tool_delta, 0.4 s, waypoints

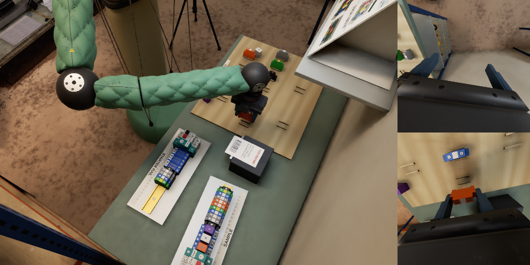R 170 871 576, 1 100 0, 87 -1 -49, 53. L 486 700 1214, 0 100 0, 74 0 67, 110. Base. Camera 953, 0 86 50, 100 0 0

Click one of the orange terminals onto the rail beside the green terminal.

R425472451501500499490 L500500500500500500500 B500501500
